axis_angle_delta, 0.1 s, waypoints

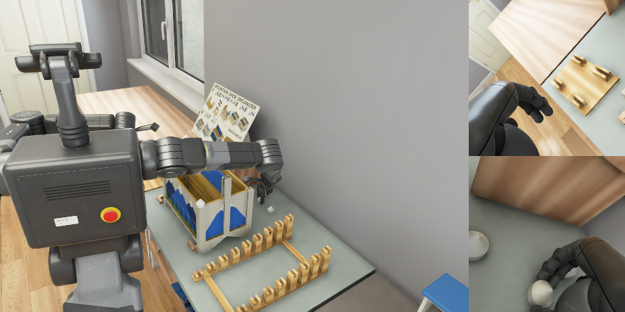R 351 -667 794, 0 0 -100, 97 -25 0, 26, tips 15 27 124, 24 68 125, 6 67 125, -10 40 61, -21 39 55. L 406 -120 1061, 3 1 -100, -100 0 -3, 60, tips 15 -9 124, 24 -84 125, 6 -84 125, -10 -40 66, -21 -39 59. Base. Camera -794 -158 1719, 83 -27 -49, -28 -96 4

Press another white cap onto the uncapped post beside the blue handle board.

right position: 0.1 0.0 0.0; rotation: -0.84 -0.23 0.49 0.2; gripper: 1.2; thumb: 0.1 0.6 -0.1; index: 0.0 -0.4 -0.1; middle: 0.0 -0.4 -0.1; ring: 0.0 0.1 -0.3; little: 0.0 0.1 -0.3
left position: 0.0 0.0 -0.1; rotation: 0.00 0.92 0.40 0.2; gripper: 6.0; thumb: 0.0 0.0 0.0; index: 0.0 0.0 0.0; middle: 0.0 -0.1 0.0; ring: 0.0 0.0 0.0; little: 0.0 0.0 0.0
base: 0.0 0.0 0.0
